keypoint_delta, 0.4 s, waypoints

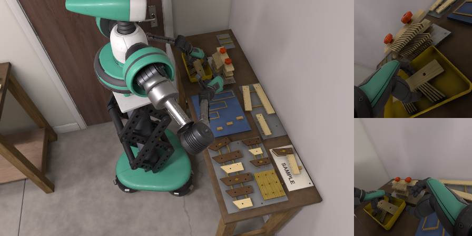R 134 1054 1019, -20 54 82, 92 -19 35, 32, tips 15 23 124, 24 70 126, 6 70 125, -10 41 66, -21 39 59. L 77 1164 1233, -2 100 7, -97 0 -22, 53, tips 15 -12 124, 24 -80 125, 6 -81 125, -10 -42 56, -22 -41 51. Base. Camera 2033, -3 81 59, 100 4 0

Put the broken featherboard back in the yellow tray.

R501500500503500502495501499t500500500i500500500m500500500r500500500l500500500 L500470501495500498504500500t500502500i500498500m500499500r500502504l500501503 B500500500
